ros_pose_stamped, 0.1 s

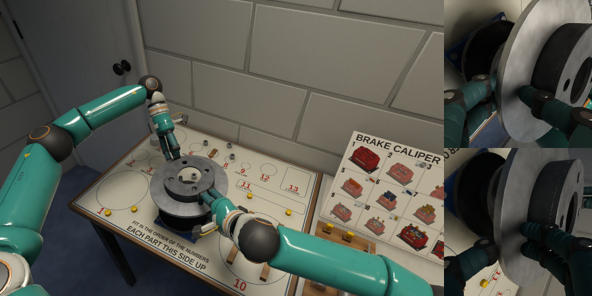R 449 43 171, 46 68 -58, 33 48 82, 11, tips 0 -18 145, 12 10 144, -12 10 144. L 546 195 173, -39 -57 -72, -39 -61 69, 8, tips 0 9 142, 12 -16 147, -12 -16 147. Base. Camera 119 -127 710, 68 28 -67, 42 -91 5
right_pose: {position: {x: 0.4488, y: 0.0427, z: 0.1712}, orientation: {x: 0.262, y: 0.848, z: 0.440, w: 0.135}}
right_gripper: {position: 0.0106}
right_thumb: {thumb_x: 0.0000, thumb_y: -0.0179, thumb_z: 0.1448}
right_index: {index_x: 0.0115, index_y: 0.0098, index_z: 0.1439}
right_middle: {middle_x: -0.0115, middle_y: 0.0097, middle_z: 0.1440}
left_pose: {position: {x: 0.5458, y: 0.1950, z: 0.1726}, orientation: {x: 0.890, y: -0.265, z: -0.112, w: 0.355}}
left_gripper: {position: 0.0080}
left_thumb: {thumb_x: 0.0000, thumb_y: 0.0089, thumb_z: 0.1417}
left_index: {index_x: 0.0115, index_y: -0.0163, index_z: 0.1472}
left_middle: {middle_x: -0.0115, middle_y: -0.0163, middle_z: 0.1473}
base: {forward: 0.0000, left: 0.0000, turn_left: 0.000}

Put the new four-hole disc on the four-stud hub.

right_pose: {position: {x: 0.4483, y: 0.0587, z: 0.1772}, orientation: {x: 0.259, y: 0.850, z: 0.439, w: 0.136}}
right_gripper: {position: 0.0000}
right_thumb: {thumb_x: 0.0000, thumb_y: 0.0030, thumb_z: 0.1352}
right_index: {index_x: 0.0115, index_y: 0.0032, index_z: 0.1412}
right_middle: {middle_x: -0.0115, middle_y: 0.0033, middle_z: 0.1415}
left_pose: {position: {x: 0.5431, y: 0.2052, z: 0.1786}, orientation: {x: 0.890, y: -0.268, z: -0.110, w: 0.351}}
left_gripper: {position: 0.0000}
left_thumb: {thumb_x: 0.0000, thumb_y: 0.0019, thumb_z: 0.1389}
left_index: {index_x: 0.0115, index_y: 0.0056, index_z: 0.1372}
left_middle: {middle_x: -0.0115, middle_y: 0.0066, middle_z: 0.1364}
base: {forward: 0.0002, left: 0.0002, turn_left: 0.000}
